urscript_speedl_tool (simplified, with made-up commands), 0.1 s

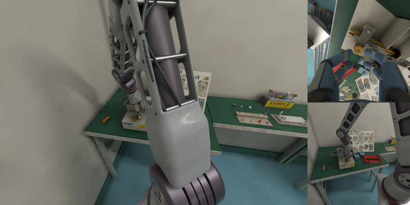R -73 455 533, 27 96 9, -33 1 94, 27, tips 18 -21 146, 18 21 147, -18 21 146, -18 -22 146. Base. Head -50 37. Camera 1388, 0 60 80, 100 0 0

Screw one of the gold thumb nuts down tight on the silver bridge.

speedl(in_tool([0.006, 0.031, 0.000, -0.64, -0.03, -2.00]), a=5)
rq_move(201)
set_thumb([0.000, 0.000, 0.000])
set_index([0.000, 0.000, 0.000])
set_middle([0.000, 0.000, 0.000])
set_ring([0.000, 0.000, 0.000])
set_base([0.000, 0.000, 0.00])
set_head([0.00, 0.00])
